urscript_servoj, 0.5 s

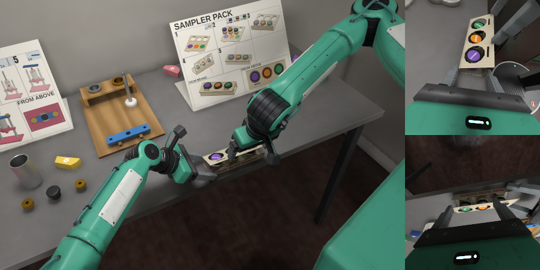R joints 98 33 -105 126 -108 84 -69, 487 -111 72, 31 -9 -95, 29 96 0, 97. L joints 69 33 -83 92 117 -55 115, 557 -16 16, -23 -76 -61, -96 29 -1, 64. Torso joints 523. Camera 109 334 716, 56 -43 -71, -65 -76 -5
servoj([1.7180, 0.5835, -1.8241, 2.2032, -1.8850, 1.4745, -1.2002]) # right
rq_move(31) # right
servoj([1.1968, 0.5681, -1.4462, 1.6094, 2.0424, -0.9584, 2.0139]) # left
rq_move(106) # left
set_torso([0.523])

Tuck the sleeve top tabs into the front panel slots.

servoj([1.7163, 0.5772, -1.8393, 2.2110, -1.9119, 1.4714, -1.1803]) # right
servoj([1.1980, 0.5668, -1.4448, 1.6061, 2.0447, -0.9615, 2.0133]) # left
rq_move(120) # left
set_torso([0.522])
